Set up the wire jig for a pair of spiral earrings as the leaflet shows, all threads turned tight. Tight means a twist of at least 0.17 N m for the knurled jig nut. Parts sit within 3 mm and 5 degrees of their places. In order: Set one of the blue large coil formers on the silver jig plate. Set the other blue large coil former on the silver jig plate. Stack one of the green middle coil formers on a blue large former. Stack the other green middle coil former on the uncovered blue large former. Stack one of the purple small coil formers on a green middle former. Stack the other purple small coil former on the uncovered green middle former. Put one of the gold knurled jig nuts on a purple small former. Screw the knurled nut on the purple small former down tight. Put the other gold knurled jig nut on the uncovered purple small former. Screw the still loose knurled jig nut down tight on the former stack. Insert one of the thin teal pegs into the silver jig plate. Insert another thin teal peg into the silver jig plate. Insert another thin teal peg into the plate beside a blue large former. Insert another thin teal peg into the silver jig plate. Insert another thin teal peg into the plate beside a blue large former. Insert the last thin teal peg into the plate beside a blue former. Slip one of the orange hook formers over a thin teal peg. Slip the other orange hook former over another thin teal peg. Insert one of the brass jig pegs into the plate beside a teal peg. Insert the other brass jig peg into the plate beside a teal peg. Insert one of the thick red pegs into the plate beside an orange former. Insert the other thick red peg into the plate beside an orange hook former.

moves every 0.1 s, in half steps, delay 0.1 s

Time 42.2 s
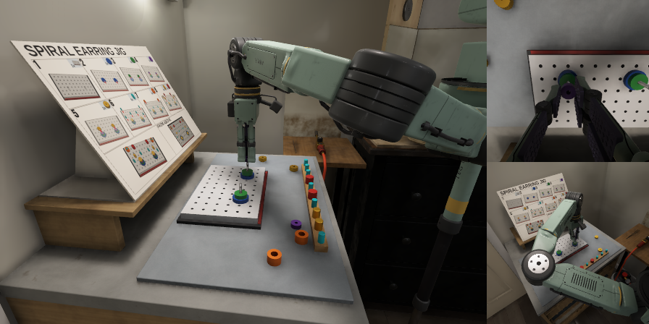C523 R503564414500600500486500401019e543516334

R500506500
R500508500
R498508501
R498508501
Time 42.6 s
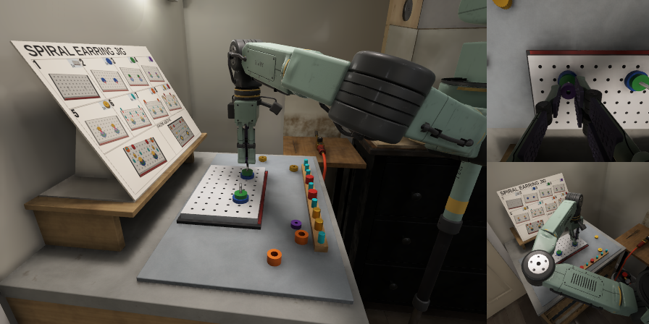C523 R503566414500600500486500401019e543516334

R500508500
hold
hold
hold
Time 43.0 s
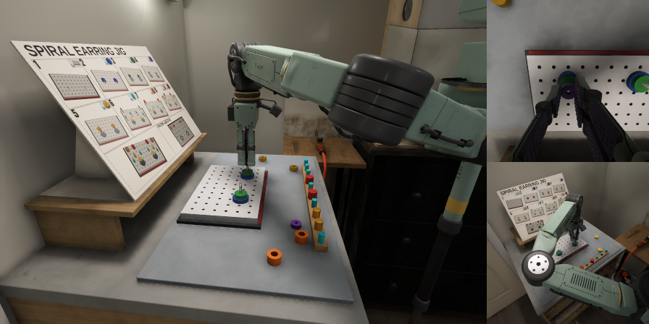C523 R503567414500600500486500401019e542517333

R500512500
R500524500
R500526500
R500518500
